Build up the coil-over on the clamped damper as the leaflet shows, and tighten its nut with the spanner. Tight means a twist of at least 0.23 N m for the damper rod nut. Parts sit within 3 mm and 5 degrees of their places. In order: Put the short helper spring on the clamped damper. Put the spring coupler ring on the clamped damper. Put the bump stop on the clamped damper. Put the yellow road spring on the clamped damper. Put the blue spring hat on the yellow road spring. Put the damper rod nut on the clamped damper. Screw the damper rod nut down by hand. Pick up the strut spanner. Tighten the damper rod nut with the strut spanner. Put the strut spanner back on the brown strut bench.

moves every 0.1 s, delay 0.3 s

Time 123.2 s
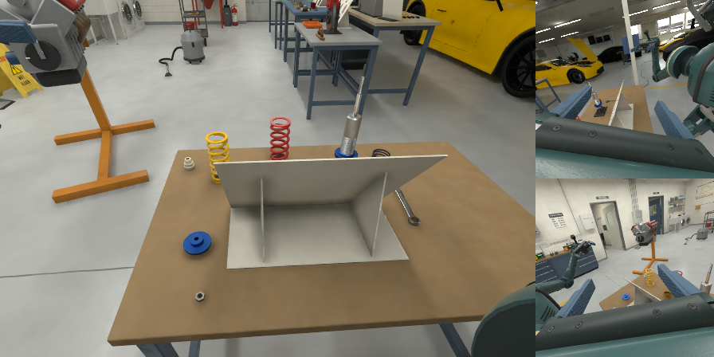C539 R559514309416508553553498585110e614584274 L439520316599506516512542410110e390575260 E482539

hold
E508502
E530505
E560511
E593517
E620522
E639526
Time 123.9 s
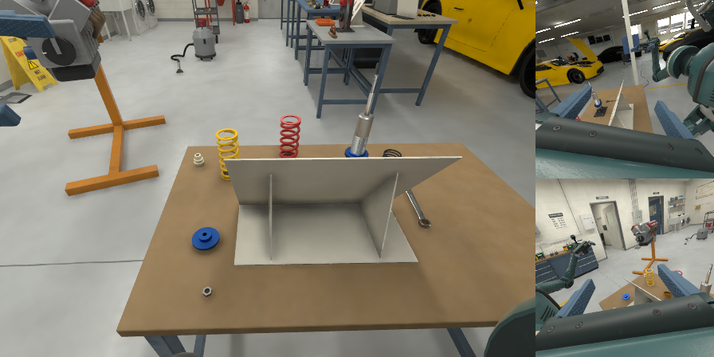C539 R565513305419508559559498581110e616584267 L446519320599506509506542409110e392575268 E486540

E647527
E644526
E629524
E604519
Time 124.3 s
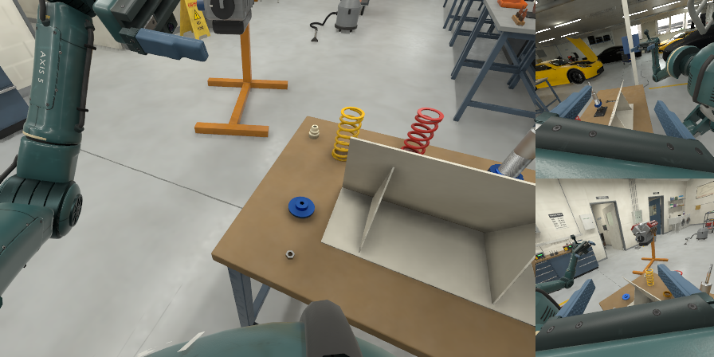C545 R594511264460508591591498541110e620582204 L498517336591506458459542419110e426573317 E515545

E571513
hold
hold
hold
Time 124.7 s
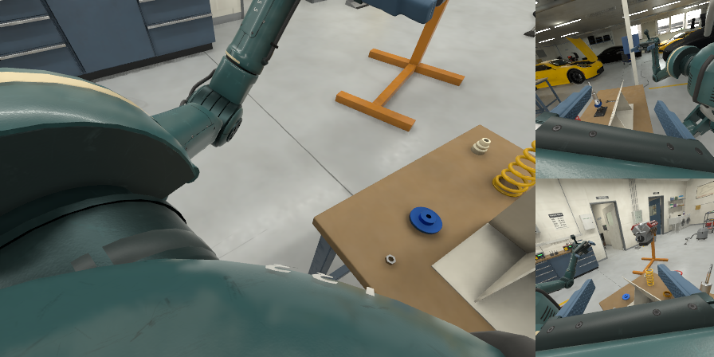C551 R598510211513508599599498487110e589580147 L553515322556506417423542452110e482571344 E547551

hold
hold
hold
hold
E494499
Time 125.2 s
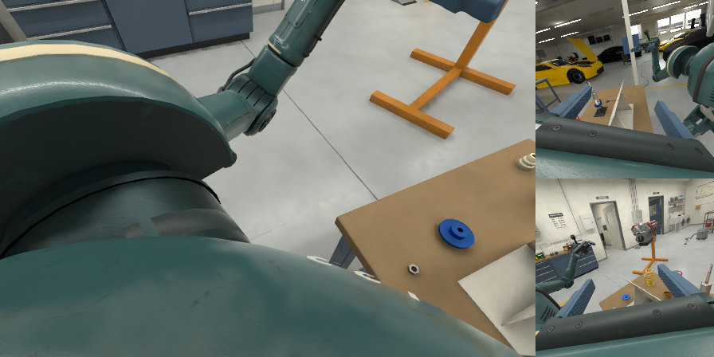C552 R595509202522508597598498478110e581579140 L561515317548506412419542459110e492571346 E552552

E473497
E442492
E409488
E383484
E370483
E373483
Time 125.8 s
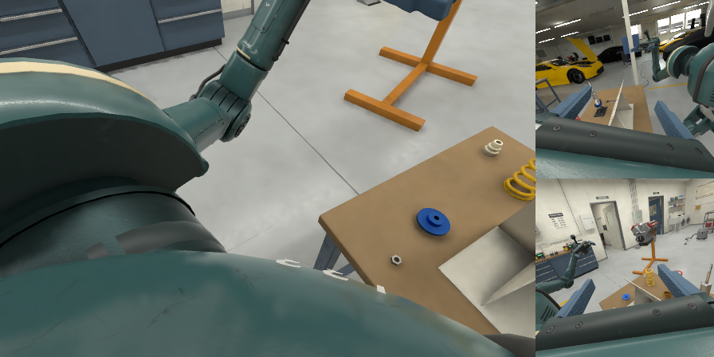C550 R599510217507508599600498493110e594580152 L548516325560506420426542447110e476571343 E543551

E390485
E421489
hold
hold
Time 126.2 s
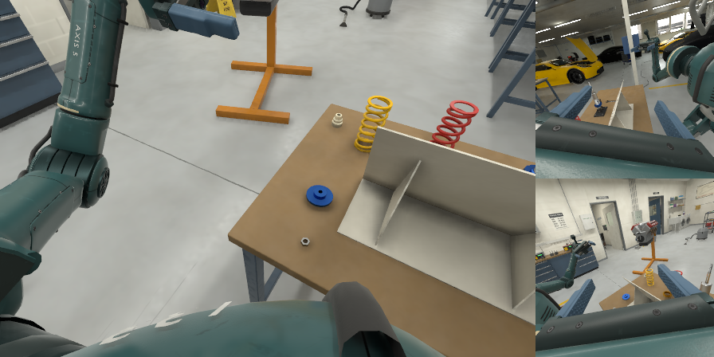C546 R590511274449508586586498551110e622581218 L486517335595506469469542415110e416573309 E509546

hold
hold
hold
hold
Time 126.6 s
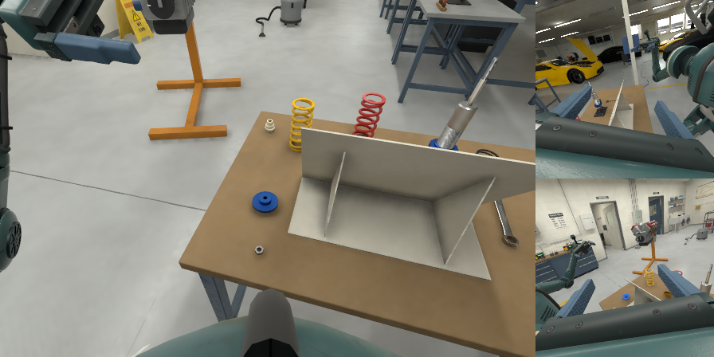C545 R582512287437508577577498563110e622582237 L470518331598506483482542411110e405573295 E500545

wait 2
B500503497
B501507493
B501512488
B501515484
B501519481
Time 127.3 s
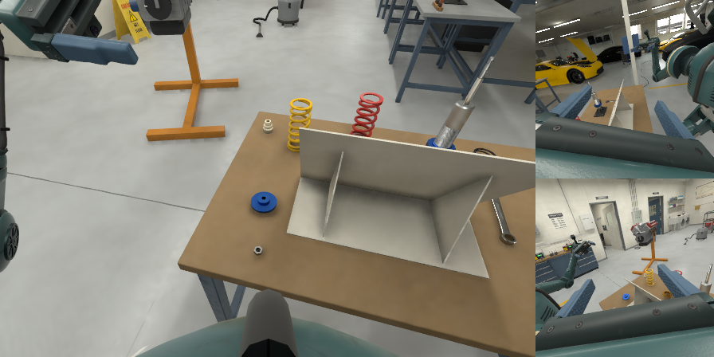C545 R582512287437508577577498564110e622582237 L470517331598506484482542411110e405573294 E500545

B502522477
B502526474
B503528471
B503531468
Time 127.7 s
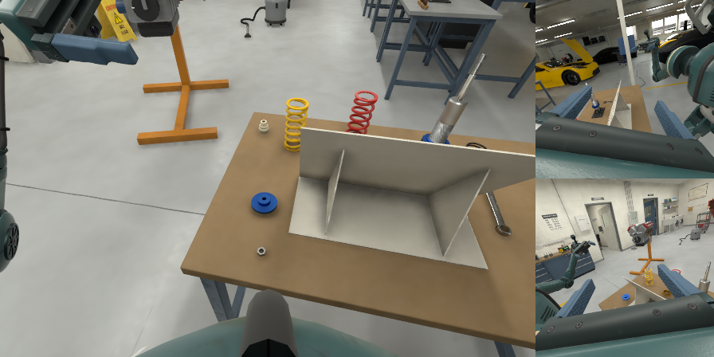C545 R582512287437508577577498564110e622582237 L470518331598506484482542411110e405573295 E500545

B503533466
B503535464
B504536463
B504537462
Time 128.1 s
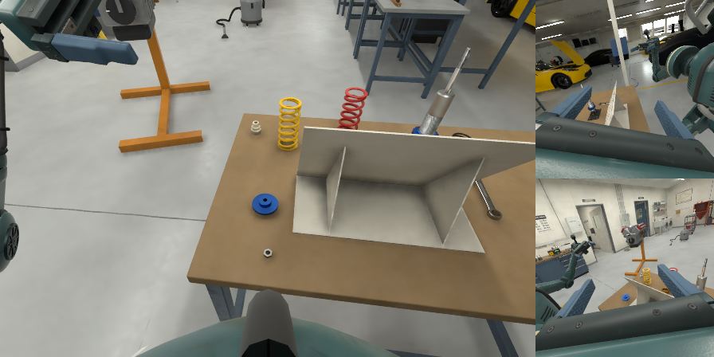C545 R582512287437508577577498563110e624582239 L470518331598506484482542411110e406573293 E500545

B504537461
B504537461
B504537462
B503536464
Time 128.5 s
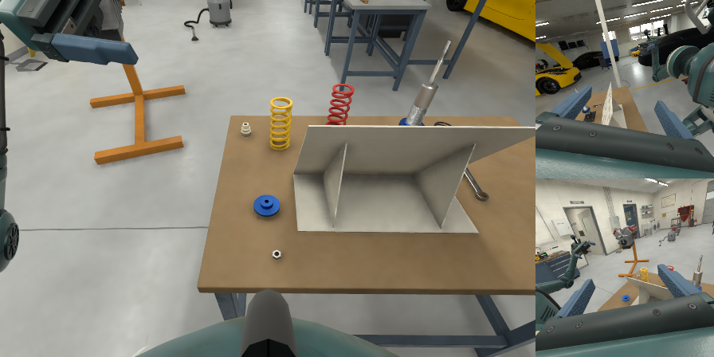C545 R582512287437508577577498563110e622582237 L470518331598506484482542411110e405573295 E500545

B503534465
B503532466
B503530468
B503528471
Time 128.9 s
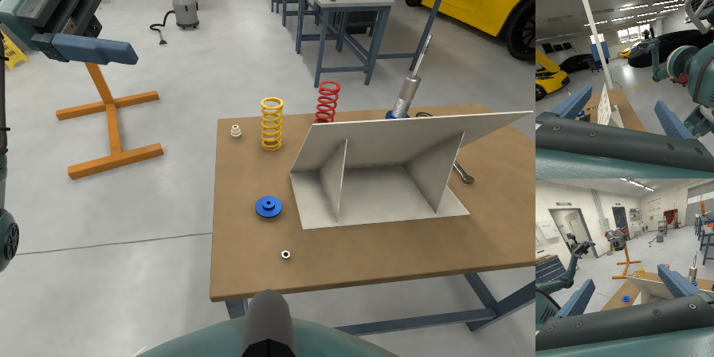C545 R582512287437508577577498563110e624582239 L470518331598506484482542411110e406573293 E500545

B502525474
B502522478
B501518482
B501514485
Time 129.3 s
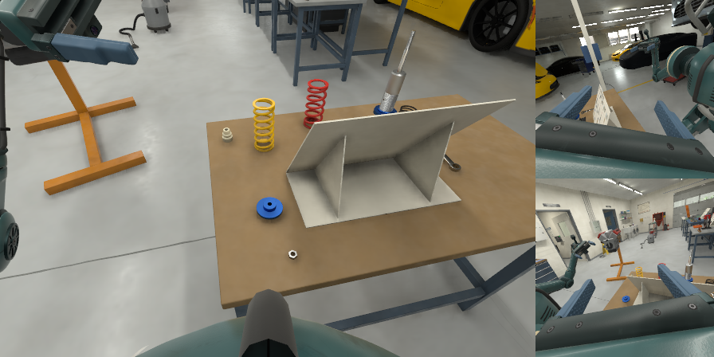C545 R582512287437508577577498563110e623582238 L470518331598506484482542411110e406573294 E500545

B501511489
B501507493
hold
hold
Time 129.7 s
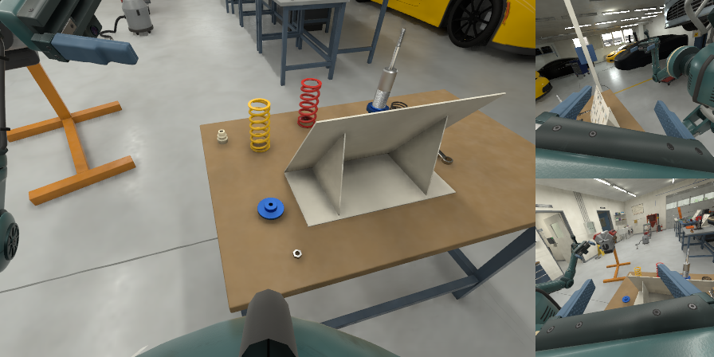C545 R582512287437508577577498563110e623582238 L470518331598506484482542411110e406573294 E500545

B500501499
B500502497
B500504496
B500504496
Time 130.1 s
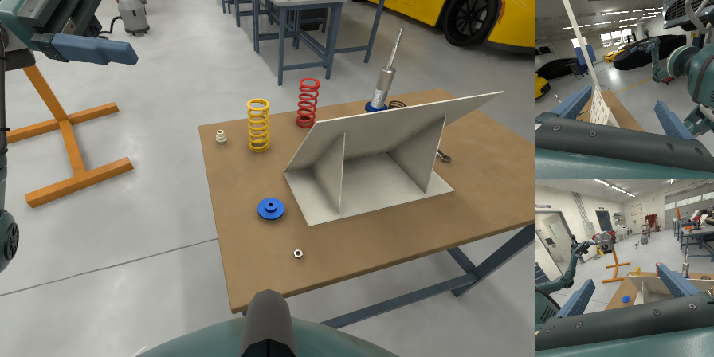C545 R582512287437508577577498563110e622582237 L470517331598506484482542411110e405573295 E500545

B500505495
B500506494
B500507493
B501507493
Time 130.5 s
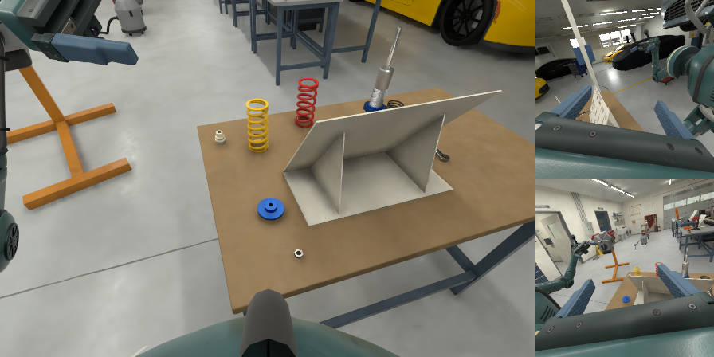C545 R582512287437508577577498564110e622582237 L470518331598506484483542411110e405573294 E500545

B501508492
B501508492
B501509491
B500509490
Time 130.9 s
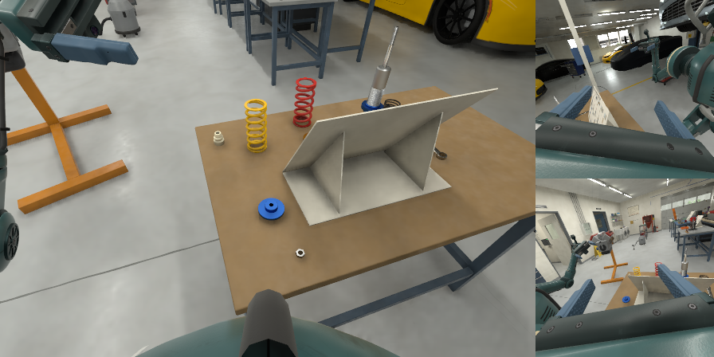C545 R582512287437508577577498563110e623582237 L470518331598506484482542411110e405573294 E500545

B500510490
B501510490
B501511489
B501511489
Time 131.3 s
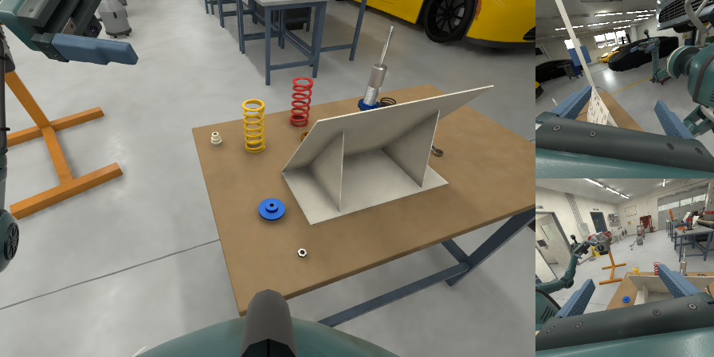C545 R582512287437508577577498563110e623582237 L470518331598506484482542411110e405573294 E500545

B501510489
B501510489
B501510489
B501511490
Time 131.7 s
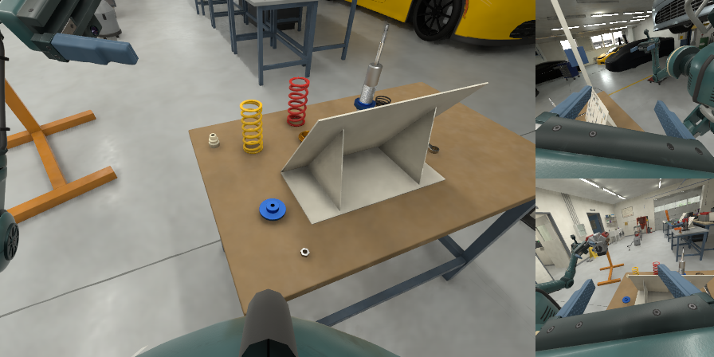C545 R582512287437508577577498563110e622582237 L470518331598506484483542411110e405573295 E500545

B500510490
B500510490
B501509490
B501509491
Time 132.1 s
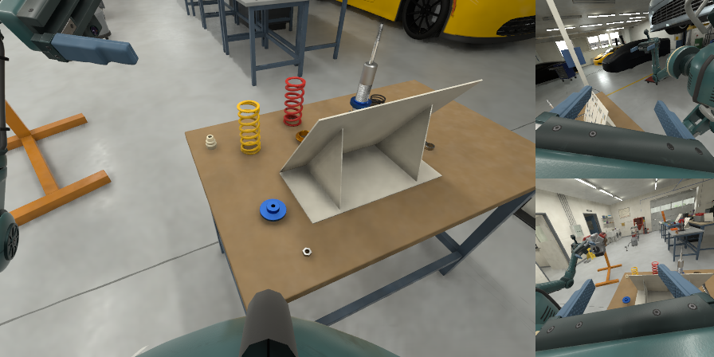C545 R582512287437508577577498563110e623582237 L470518331598506484482542411110e406573294 E500545

B501508492
B500508492
B500507492
B500506493
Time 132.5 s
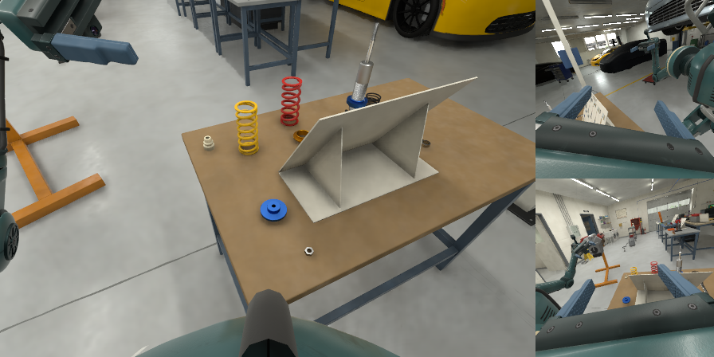C545 R582512287437508577577498563110e623582237 L470518331598506484482542411110e406573294 E500545

B501505495
B501505496
B500504496
B500503497
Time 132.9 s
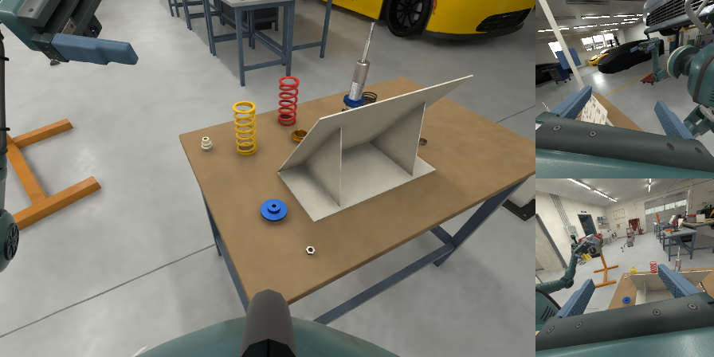C545 R582512287437508577577498563110e622582237 L470518331598506484482542411110e405573294 E500545

B500502498
hold
hold
hold
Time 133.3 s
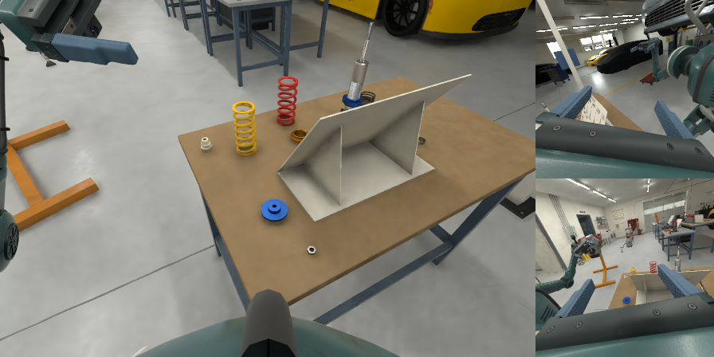C545 R582512287437508577577498563110e622582237 L470517331598506484482542411110e405573295 E500545

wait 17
B498502498
B493508491
B487516482
B481524473
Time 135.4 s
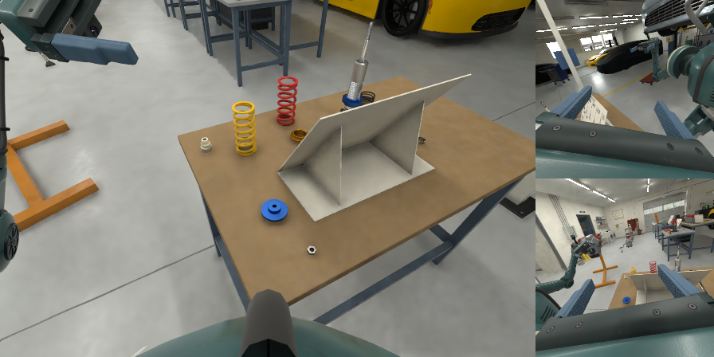C545 R582512287437508577577498563110e622582237 L470518331598506484483542411110e405573295 E500545

B477528469
B476528469
B479525472
B485518479
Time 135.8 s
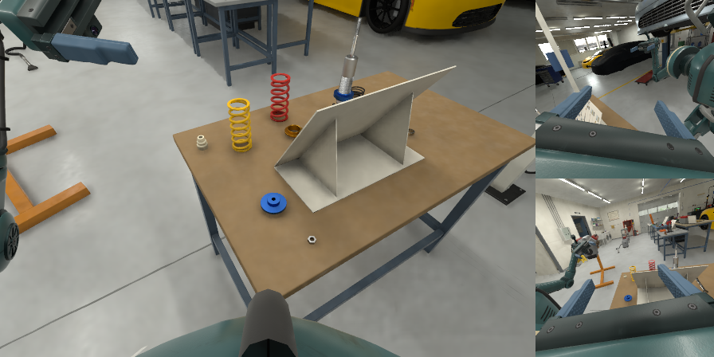C545 R582512287437508577577498564110e623582240 L470518331598506484482542411110e406573295 E500545

B492509489
B498503496
B501502498
B502504496
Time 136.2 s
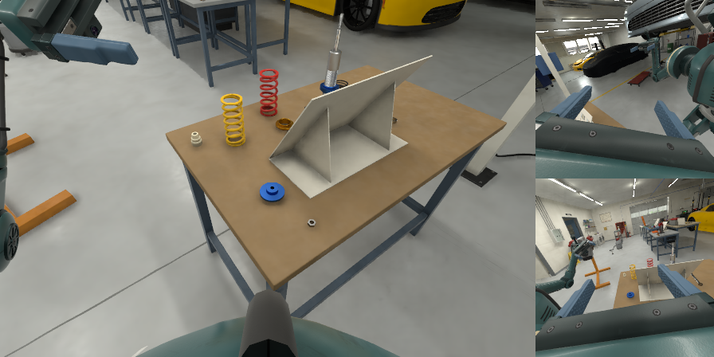C545 R582511287437508577577498563110e622582237 L470517331598506484483542411110e406573295 E500545

B501508493
B500512490
B500514488
B501517486
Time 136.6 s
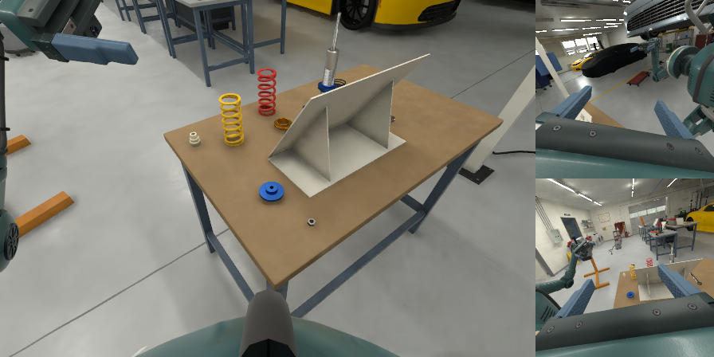C545 R582512287437508577577498563110e622582237 L470518331598506484483542411110e405573294 E500545

B501519484
B501521481
B501523479
B502526478
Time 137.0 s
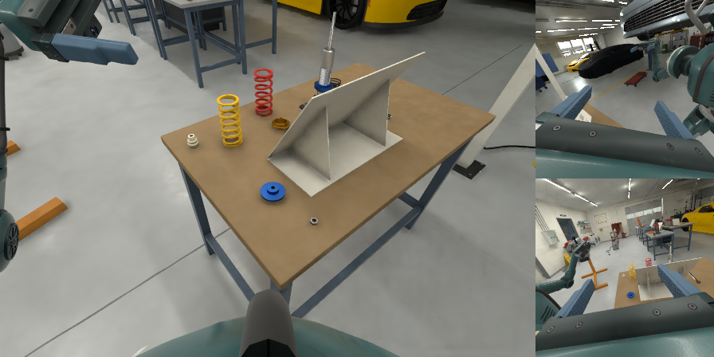C545 R582512287437508577577498564110e623582238 L470518331598506484482542411110e406573294 E500545

B502528476
B502530474
B502531473
B502533471
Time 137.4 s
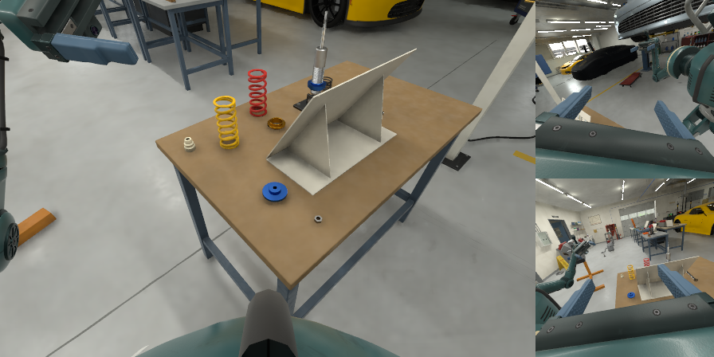C545 R582512287437508577577498563110e624582238 L470518331598506484482542411110e406573294 E500545

B503535470
B503536469
B503536468
B503537467
